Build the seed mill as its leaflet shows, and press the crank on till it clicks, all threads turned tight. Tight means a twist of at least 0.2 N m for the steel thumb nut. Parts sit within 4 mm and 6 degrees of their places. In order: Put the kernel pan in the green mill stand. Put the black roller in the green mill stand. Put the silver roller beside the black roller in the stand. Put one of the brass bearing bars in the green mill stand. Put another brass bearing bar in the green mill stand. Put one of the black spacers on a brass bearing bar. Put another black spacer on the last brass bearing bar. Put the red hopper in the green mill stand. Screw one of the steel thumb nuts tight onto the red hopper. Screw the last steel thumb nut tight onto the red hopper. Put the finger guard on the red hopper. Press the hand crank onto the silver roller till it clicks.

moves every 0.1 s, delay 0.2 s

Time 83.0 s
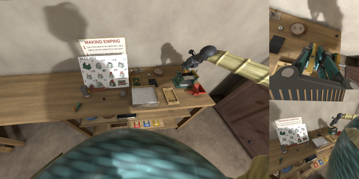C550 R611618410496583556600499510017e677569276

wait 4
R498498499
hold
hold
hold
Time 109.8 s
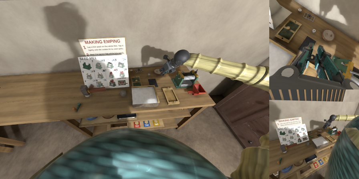C550 R565620398486585551594495534016e667567296

R551492515500512501500e511500481
R550494515501512501500e510501482
R548495514502511501500
R544496513502510501500
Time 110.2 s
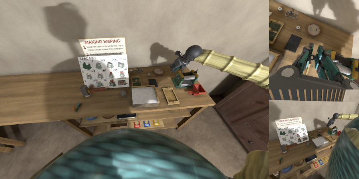C550 R588617404494585552599497517016e672566287

R537499510502509501500
R528502508502507500500
R519503506502505500500
R512503504501503500500
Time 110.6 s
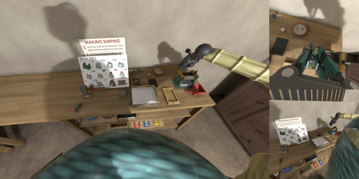C550 R606616409500584555600499502016e675567281

R506503502501502500500
R502503501
hold
hold
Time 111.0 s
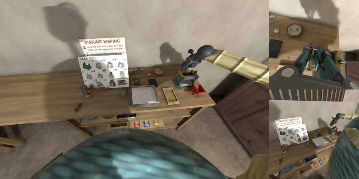C550 R611618411502583556600499498016e676567279

hold
hold
hold
R498499500
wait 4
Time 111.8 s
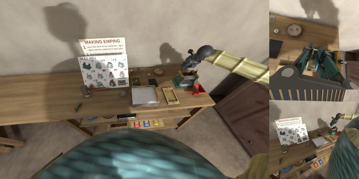C550 R611618411502583556600499498016e676567279

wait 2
R500501499
hold
R500502500
R500503500
R500504500
R500504499
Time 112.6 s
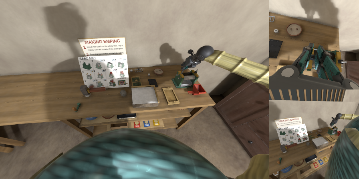C550 R611618411502583556600499498016e676568279

R500504499
R499504500
hold
R499501500
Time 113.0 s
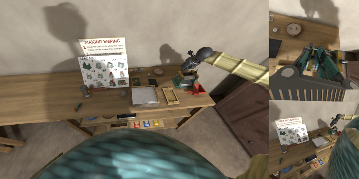C550 R612620411502583556600499498016e676568278

hold
hold
hold
R499502500
R499505500e499505502
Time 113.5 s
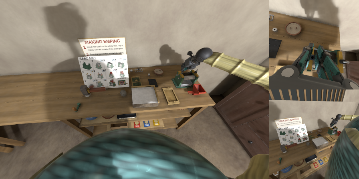C550 R611621411502583556600499498016e676569279

R500508500e499506502
R500509500e499505502
R500510500500500500500
R499511499
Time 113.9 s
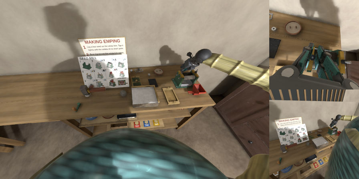C550 R612624411502583556600499498016e676570279

R499510500
R499507500
R499505500
hold
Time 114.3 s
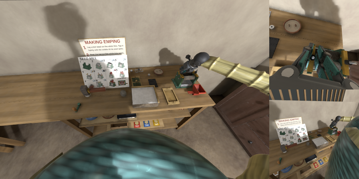C550 R611629411502583556600499498016e676572279

hold
R500503500499500500540
R500503500499500500540
R500502500500500500540
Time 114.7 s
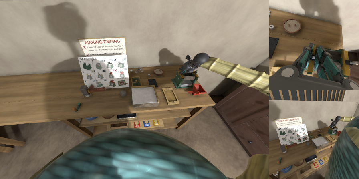C550 R611629411502583556600499498016e676572279

R499499500500500500540
R499499499500500500525
hold
hold
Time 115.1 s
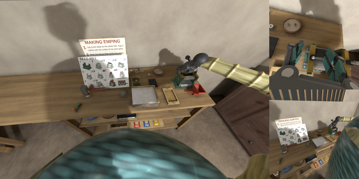C550 R611630411502583556600499498081e676572279

hold
R499497500
R499494500
R499488500
R500482499
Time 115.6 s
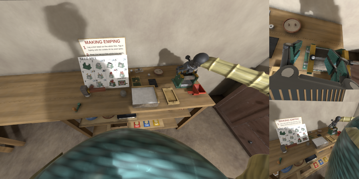C550 R611630411502583556600499498082e676572279

R502477497
R505477494
R510480489500499500500
R517483482
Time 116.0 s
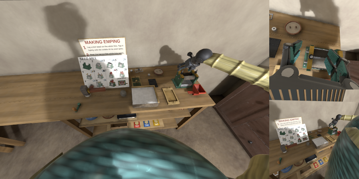C550 R612622410502583556600499498082e676570278

R524489476500498500500e512501468
R529494471500498500500e514506460
R530499468500498500500
R531501468500498500500
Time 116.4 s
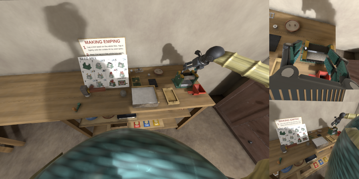C550 R621615402501583556600499500082e680568268

R528504471500498500500
R525509475500498500500
R521516478500498501500
R519521481
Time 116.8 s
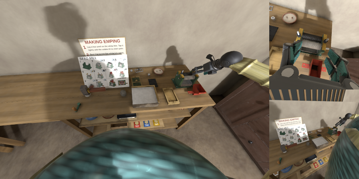C550 R634616388499583557600499503082e686570250

R517525483500499500500
R514527485
R511524488500499500500
R508519490
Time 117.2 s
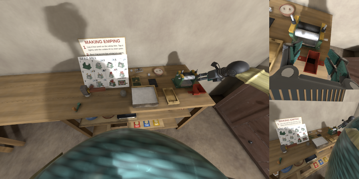C550 R642626380497582557600500505082e687572237

R506514493
R503508496
R501503499
hold
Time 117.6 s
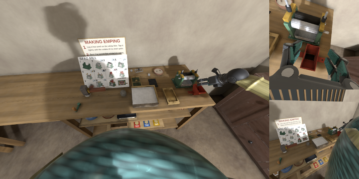C550 R646634376497582557600500506082e688574232

hold
hold
R499502499
R498506498
R498510498
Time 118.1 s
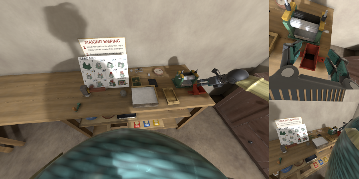C550 R646635376497582557600500506082e688574231

R499513498
R499517498
R498519499
R498519499
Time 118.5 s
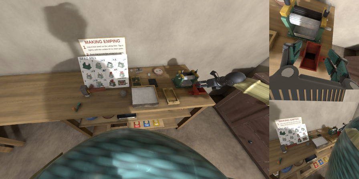C550 R646640375497582556600500506082e688575231

R499518499
R500514499
R500510500
R499507500
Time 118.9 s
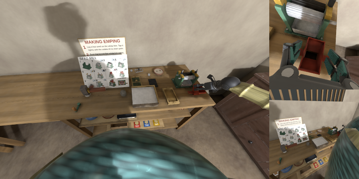C550 R646648375497583556600500506082e688576232

R499505500
hold
hold
hold
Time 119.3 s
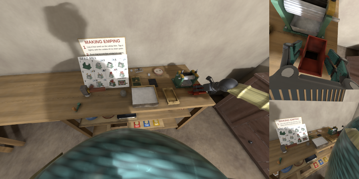C550 R646651375497583556600500506082e688576233

hold
R500499500501500500460
R500499500500500500460
R499500500500500500460
R499500500500500500460
R499500500500500500490
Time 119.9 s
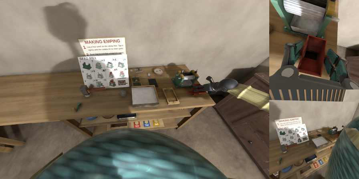C550 R646651375497582557600500506069e688576233

R499500500500500500490
R499500500500500500490
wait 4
R499497500
R499492500
R500485500
R499478500
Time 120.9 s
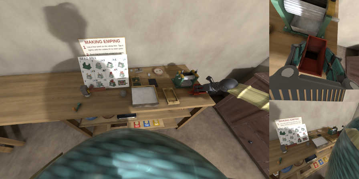C550 R646651375497582557600500506060e688576232

R498470500
R498462501
R498457502
R498454502
